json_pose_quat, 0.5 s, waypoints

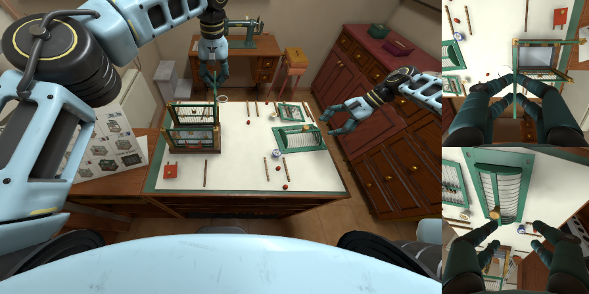R 523 -441 177, 0 45 -89, -98 -19 -9, 54, tips 18 -35 131, 19 35 131, -19 35 131, -19 -34 131. L 573 21 340, 0 -1 -100, 0 100 -1, 0, tips 19 6 130, 19 -8 130, -19 -8 130, -19 6 130. Base. Head 0 57. Camera 125 -2 637, 54 0 -84, 0 -100 0
{"right": {"position": [0.523, -0.441, 0.177], "rotation": [0.181, -0.758, 0.609, 0.148], "gripper": 0.054, "thumb": [0.018, -0.035, 0.131], "index": [0.019, 0.035, 0.131], "middle": [-0.019, 0.035, 0.131], "ring": [-0.019, -0.034, 0.131]}, "left": {"position": [0.573, 0.021, 0.340], "rotation": [0.000, 0.001, 1.000, -0.003], "gripper": 0.000, "thumb": [0.019, 0.006, 0.130], "index": [0.019, -0.008, 0.130], "middle": [-0.019, -0.008, 0.130], "ring": [-0.019, 0.006, 0.130]}, "base": [0.000, 0.000, 0.000], "head": [0.004, 1.000]}

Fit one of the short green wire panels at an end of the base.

{"right": {"thumb": [0.018, -0.036, 0.131], "index": [0.019, 0.036, 0.131], "middle": [-0.019, 0.034, 0.131]}, "left": {"position": [0.574, 0.021, 0.327], "rotation": [0.000, 0.001, 1.000, -0.007], "thumb": [0.019, -0.022, 0.111], "index": [0.019, 0.033, 0.092], "middle": [-0.019, 0.034, 0.094], "ring": [-0.019, -0.035, 0.094]}}
